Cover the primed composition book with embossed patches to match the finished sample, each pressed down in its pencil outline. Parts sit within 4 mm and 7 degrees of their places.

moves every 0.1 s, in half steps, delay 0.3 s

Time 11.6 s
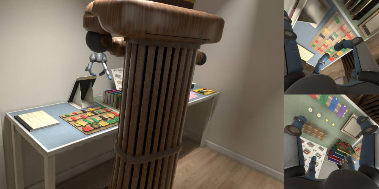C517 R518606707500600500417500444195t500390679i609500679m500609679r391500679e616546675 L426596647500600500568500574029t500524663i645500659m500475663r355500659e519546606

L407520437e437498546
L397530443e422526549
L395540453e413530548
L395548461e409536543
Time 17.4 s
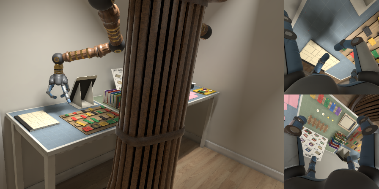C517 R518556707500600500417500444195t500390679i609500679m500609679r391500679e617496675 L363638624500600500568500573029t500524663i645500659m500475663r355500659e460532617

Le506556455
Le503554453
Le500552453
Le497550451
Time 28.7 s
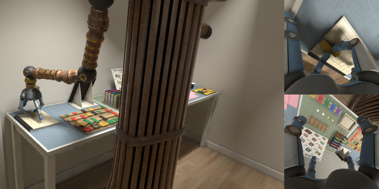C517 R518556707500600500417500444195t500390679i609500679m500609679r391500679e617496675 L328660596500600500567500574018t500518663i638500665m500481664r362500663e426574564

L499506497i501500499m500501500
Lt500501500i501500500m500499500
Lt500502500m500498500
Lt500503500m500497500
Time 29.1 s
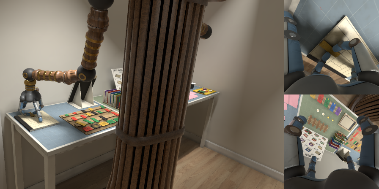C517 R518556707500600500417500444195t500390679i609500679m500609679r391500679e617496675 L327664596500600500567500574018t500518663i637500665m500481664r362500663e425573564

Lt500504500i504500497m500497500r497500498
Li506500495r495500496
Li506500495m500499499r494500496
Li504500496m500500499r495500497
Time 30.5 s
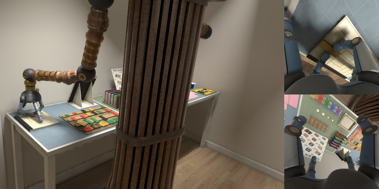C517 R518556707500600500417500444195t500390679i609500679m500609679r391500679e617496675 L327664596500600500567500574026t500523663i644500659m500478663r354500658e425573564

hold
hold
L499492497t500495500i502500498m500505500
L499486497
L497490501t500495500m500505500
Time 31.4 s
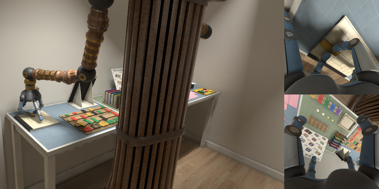C517 R518556707500600500417500444195t500390679i609500679m500609679r391500679e617496675 L327662596500600500567500574016t500517663i643500660m500482663r354500658e425573564

L499508497t500499500i503500497m500502500r499500500
Li502500498m500501500r501500501
Li502500498r502500502
Li501500499
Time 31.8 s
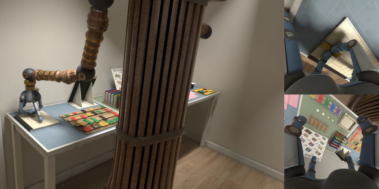C517 R518556707500600500417500444195t500390679i609500679m500609679r391500679e617496675 L326664596500600500567500574006t500512662i643500660m500487662r354500658e424573565

hold
hold
L515492495i504500497
L534480495t500503501m500496501
L560476494t500508500i504500496m500491500r498500498
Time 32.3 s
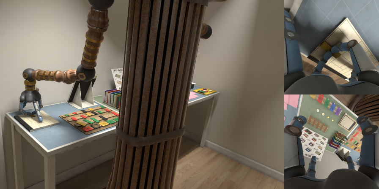C517 R518557707500600500417500444195t500390679i609500679m500609679r391500679e617496675 L326664597500600500567500574004t500512662i641500662m500489662r356500660e424573565

L583478494501498498500t500511500i503500497m500488501
L593482493499496497500t500509500r498500498
L591488492499496497500r497500497
L588492492501494498500t500502500m500498500
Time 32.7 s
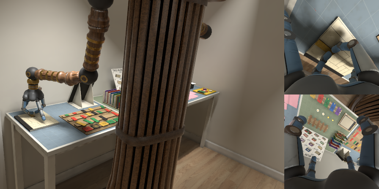C517 R518557707500600500417500444195t500390679i609500679m500609679r391500679e617496675 L333661596499600500567500574010t500515663i644500659m500485662r356500660e431576559

L586492493502492497500
L587494494502492497500r496500496
L591496492500492496500
L606496491500492496500e493494407
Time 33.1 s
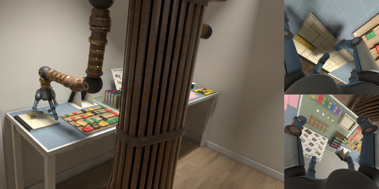C517 R518556707500600500417500444195t500390679i609500679m500609679r391500679e617496675 L354657595498600500564501577028t500524663i646500657m500476663r357500660e440582535

L619496492502490497500
L626498492502488497500
L626500492500490496500
L625502491500490496500
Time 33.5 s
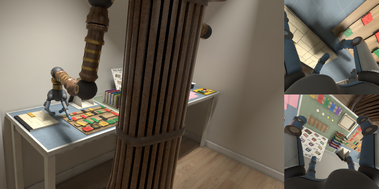C517 R518556707500600500417500444195t500390679i609500679m500609679r391500679e617496675 L374656594498600500559501580029t500524663i646500657m500476663r357500660e437582510

L623504492500492496500e498490457
L619506492500496496500e495490466
L609508493500498496500e499492478
L583510494e502496489
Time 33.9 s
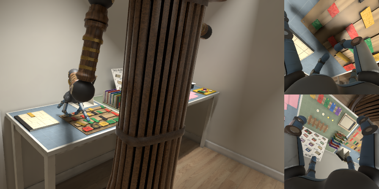C517 R518556707500600500417500444195t500390679i609500679m500609679r391500679e617496675 L401656593498600500552501585029t500524663i646500657m500476663r357500660e437579494

L552512494
L524508496
hold
hold
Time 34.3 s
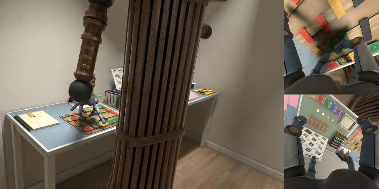C517 R518556707500600500417500444195t500390679i609500679m500609679r391500679e616496675 L424658592499600500550500586029t500524663i646500657m500476663r357500660e437577488

hold
L500514500
L500526500
L499524497
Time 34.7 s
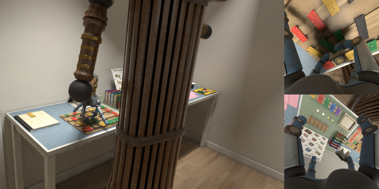C517 R518556707500600500417500444195t500390679i609500679m500609679r391500679e616496675 L427659592500600500550500586029t500524663i646500657m500476663r357500660e437577488

L499514497
L499506497
hold
Lt500497500m500502501r497500498
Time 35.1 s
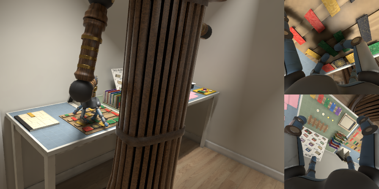C517 R518556707500600500417500444195t500390679i609500679m500609679r391500679e616496675 L427663592500600500550500586029t500524663i646500657m500476663r357500660e437578489

Lt500492500m500508501
Lt500499500i499500501m500501500r498500498
Lt500499499i497500503m500501499r502500502
Lt500499499i495500504m500501499r504500503
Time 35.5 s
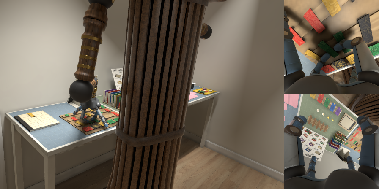C517 R518556707500600500417500444195t500390679i609500679m500609679r391500679e616496675 L427664592500600500550500586026t500523663i646500657m500478662r355500659e437578489

Li495500504m500502500r505500504
Lt500498500r502500502
Li498500501r502500502
Li499500501
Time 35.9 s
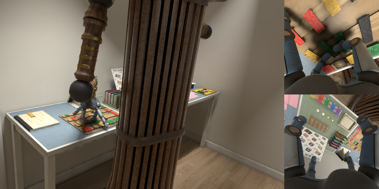C517 R518557707500600500417500444195t500390679i609500679m500609679r391500679e616496675 L427664592500600500550500586019t500519662i642500661m500481661r358500661e437578489

Li499500501r501500500
hold
Lr501500500
hold
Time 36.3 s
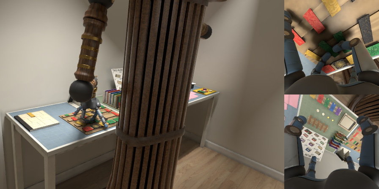C517 R518556707500600500417500444195t500390679i609500679m500609679r391500679e616496675 L427664592500600500550500586017t500518662i640500662m500482662r360500663e437578489

Lr501500501
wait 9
L486488501
L466476505
L434472512500502500500
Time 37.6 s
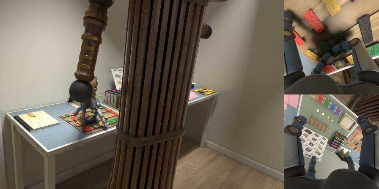C517 R518556707500600500417500444195t500390679i609500679m500609679r391500679e616496675 L427664592500600500550500586017t500518662i639500663m500482662r361500663e437578489

L404476520500504500500t500499501i507500494m500501501r493500494e496510537
L386482523500506500500t500496501m500503501e495514551
L382488522499510502500m500504501r494500495
L380492521501512503500t500499499i501500500m500501499r499500500
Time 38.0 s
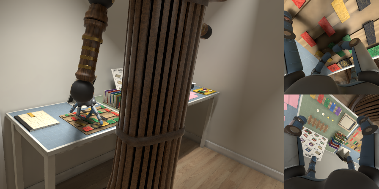C517 R518556707500600500417500444195t500390679i609500679m500609679r391500679e616496675 L417659594500600500551500586017t500518662i639500663m500482662r361500663e438578491

L381494524501512503500t500499500i501500499m500502500r499500499
L381496524501512503500t500499500
L381498524501512503500
L385502520501510503500
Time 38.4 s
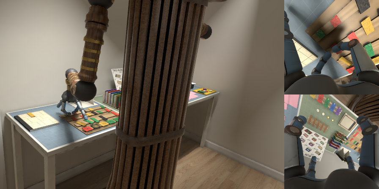C517 R518556707500600500417500444195t500390679i609500679m500609679r391500679e616496675 L390657600501600500558499581011t500515663i645500658m500485662r354500658e438582504

L393502520500508504500t500501500m500499500
L394504521500506504500t500502500m500498500
L394506521
L409508515499502506500
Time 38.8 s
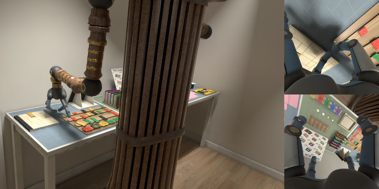C517 R518556707500600500417500444195t500390679i609500679m500609679r391500679e617496675 L365657605502600501565498576008t500514663i646500657m500486663r354500657e440583530

L433508511t500501500m500499500
L462506505
hold
hold
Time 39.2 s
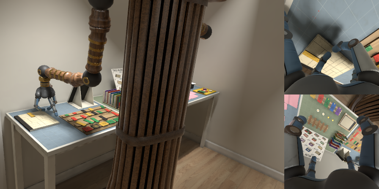C517 R518557707500600500417500444195t500390679i609500679m500609679r391500679e617496675 L345659609502600501567498574012t500516663i646500657m500484663r354500657e435578556

L499498497
L498500499500500500500
hold
L504500498t500503500m500497500
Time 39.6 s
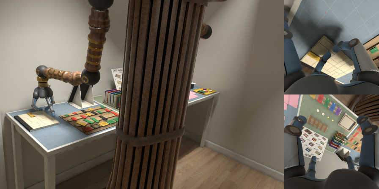C517 R518556707500600500417500444195t500390679i609500679m500609679r391500679e617496675 L342660610500600500567500574013t500516663i646500657m500484663r354500657e432576560

L520496493t500508500m500492500
L545494487
L575492480500498500500
L596488476500496500500
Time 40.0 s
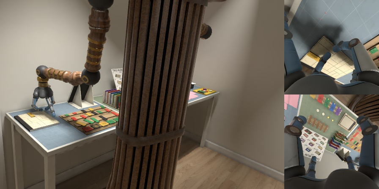C517 R518557707500600500417500444195t500390679i609500679m500609679r391500679e617496675 L342660610500600500567500574016t500518663i646500657m500483663r354500657e432576560

L603488476501494498500
L603492476501492498500
L606494475500490496500
L609492474500490496500
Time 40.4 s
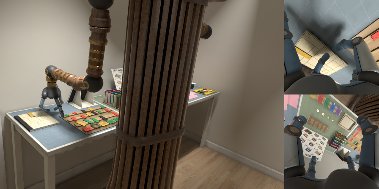C517 R518556707500600500417500444195t500390679i609500679m500609679r391500679e617496675 L360657607499600500565501576029t500524663i646500657m500476663r354500657e440582543

L613492475500490496500
L618494475500490496500e483488413
L619496473500490496500
L619498473500490496500
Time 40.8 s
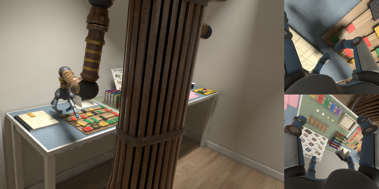C517 R518556707500600500417500444195t500390679i609500679m500609679r391500679e617496675 L383655602498600500560501580029t500524663i646500657m500476663r354500657e438583515

L616504474
L610510475499496497500
L586516482e495492474
L554522488
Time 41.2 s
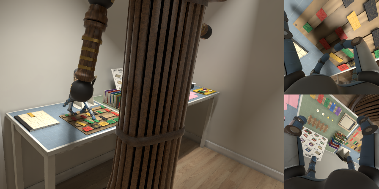C517 R518556707500600500417500444195t500390679i609500679m500609679r391500679e617496675 L409654597499600500554500584029t500524663i646500657m500476663r354500657e436580497

L526518492
L509508493
hold
L499498497501500498500
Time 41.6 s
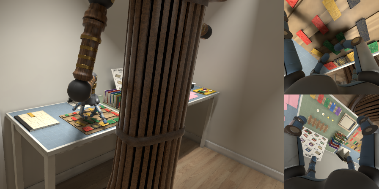C517 R518556707500600500417500444195t500390679i609500679m500609679r391500679e616496675 L425658593499600500553501585029t500524663i646500657m500476663r354500657e435578490

hold
L500510500500498500500
L500524500500496500500
L501524498
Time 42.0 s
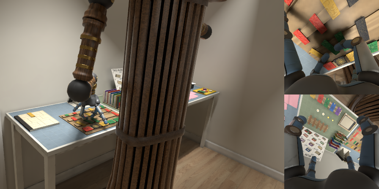C517 R518556707500600500417500444195t500390679i609500679m500609679r391500679e616496675 L426659593500600500552500585029t500524663i646500657m500476663r354500657e435578490

L499516497
L499508497
hold
L501500498
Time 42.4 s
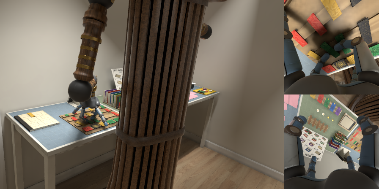C517 R518556707500600500417500444195t500390679i609500679m500609679r391500679e616496675 L426663593500600500551500586029t500524663i646500657m500476663r354500657e436578490

Lt500496500m500504500
Lt500490500m500510500
Lt500499499i499500501m500502499r501500502
Lt500499500i500500501m500501500r500500501
Lt500498499m500502498
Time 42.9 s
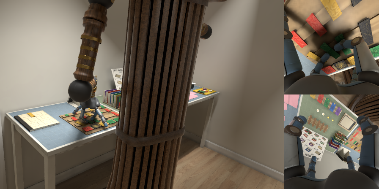C517 R518556707500600500417500444195t500390679i609500679m500609679r391500679e616496675 L426664593500600500551500586028t500524663i646500657m500476663r354500657e436578491

Li497500503m500503499r503500503
Lt500499500i499500500m500501500r501500500
Lt500499499i500500499m500501499
Li500500499r500500499
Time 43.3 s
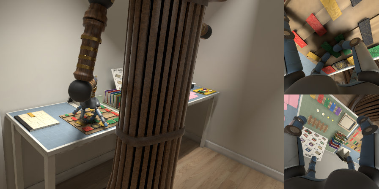C517 R518556707500600500417500444195t500390679i609500679m500609679r391500679e616496675 L426664593500600500551500586019t500519663i647500657m500481663r354500658e436578491

L499500497i501500499m500502499r499500499
hold
Li503500497
Li503500497r497500497
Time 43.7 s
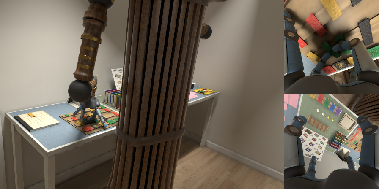C517 R518556707500600500417500444195t500390679i609500679m500609679r391500679e616496675 L426664593500600500551500586018t500518663i640500663m500481663r360500663e436578491

L495496497
L481484496
L462474493500506500500
L430472493500526500500e483498501
L409478492500546500500e474498505
L409486492500560500500e472498509
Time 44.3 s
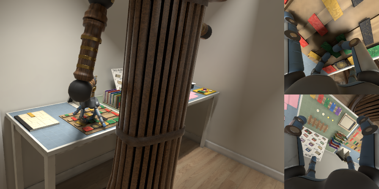C517 R518556707500600500417500444195t500390679i609500679m500609679r391500679e616496675 L424662593500600500551500586018t500518663i637500665m500481663r363500665e436578490

L421492492500568500500e470498508
L430494493502572501500e466496505
L434496493502572501500e463494503
L437498492502570501500e460492504
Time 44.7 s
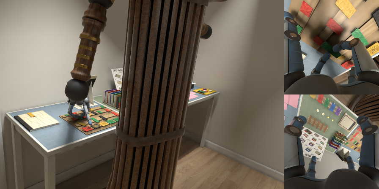C517 R518556707500600500417500444195t500390679i609500679m500609679r391500679e616496675 L407658592500600500575500566018t500518663i637500665m500481663r364500666e431577491

L439498493502570501500e456490504
L437498492501570503500e450488502
L434500493501570503500e442484503
L428502492500570500500e435478503
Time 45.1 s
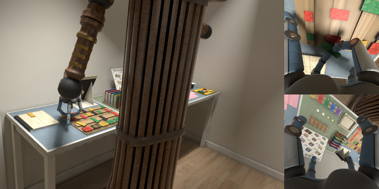C517 R518556707500600500417500444195t500390679i609500679m500609679r391500679e617496675 L392657591501600500599499516018t500518663i637500665m500481663r364500666e423576492

L421502492500568500500e428472503
L407506491502560501500e424470506
L404510489502546501500e432472508
L424510491502524501500e456482511
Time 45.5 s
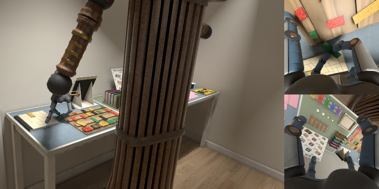C517 R518556707500600500417500444195t500390679i609500679m500609679r391500679e617496675 L377657590500600500593500462018t500518663i637500665m500481663r364500666e410572492

L452510494e479492511
L481506496
L498500496
hold
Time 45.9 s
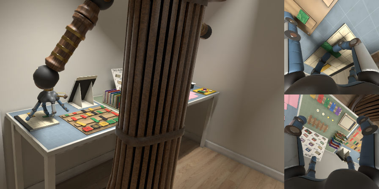C517 R517556707500600500417500444195t500390679i609500679m500609679r391500679e617496675 L358659589500600499574499433018t500518663i637500665m500481663r364500666e395566494

hold
L498512499
L497522498500502500500
L499518497
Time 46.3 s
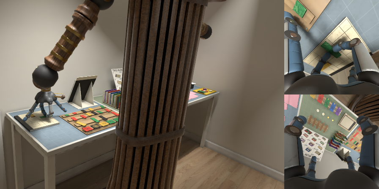C517 R518556707500600500417500444195t500390679i609500679m500609679r391500679e617496675 L355660588500600500574500433018t500518663i637500665m500481663r364500666e395566494

L501510498i504500496r495500496
Lt500499500i502500499m500501500r498500499
Lt500501500i501500500m500499500r499500500
Lt500502500m500498500r501500501
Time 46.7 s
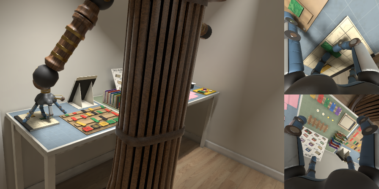C517 R518556707500600500417500444195t500390679i609500679m500609679r391500679e617496675 L355663588500600500574500432018t500518663i637500665m500481663r364500666e395567495

Lt500503500m500497500
Lt500503500i504500497r497500497
Li507500494r494500495
Li506500495r492500494
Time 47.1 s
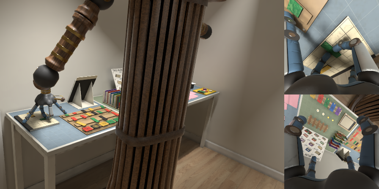C517 R518556707500600500417500444195t500390679i609500679m500609679r391500679e617496675 L355664588500600500574500432019t500519663i637500665m500480663r362500665e395567495

Li505500496r494500495
Li505500496r497500497
Li505500496
Li503500497r498500498
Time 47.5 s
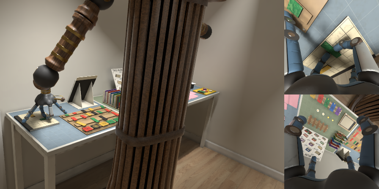C517 R518556707500600500417500444195t500390679i609500679m500609679r391500679e617496675 L355664588500600500574500432025t500522663i640500663m500478663r358500661e395567495

Lr496500496
Lt500497500i502500498m500503500r496500496
L499492497t500495500m500505500r497500497
L499488497t500495500m500505500
